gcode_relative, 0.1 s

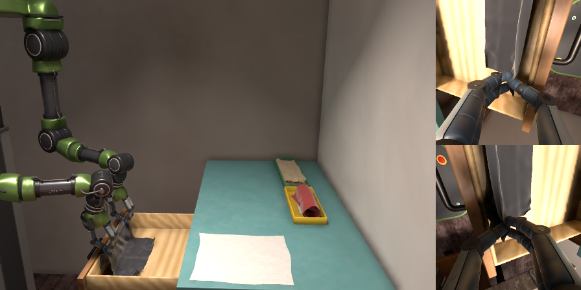R 373 -112 792, 32 0 -95, 95 0 32, 0, tips 0 -7 145, 12 3 146, -12 3 146. L 376 94 792, 31 0 -95, -95 1 -31, 0, tips 0 8 144, 12 -2 146, -12 -3 146. Base. Camera 806 -1213 1491, -5 96 -28, 100 5 -1

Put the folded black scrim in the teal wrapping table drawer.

T1 G91 G1 X5.2 Y0.1 Z-4.6 A0.0 B1.5 C0.0 S0.0
T2 G91 G1 X4.4 Y0.0 Z-3.3 A0.0 B1.5 C0.0 S0.1
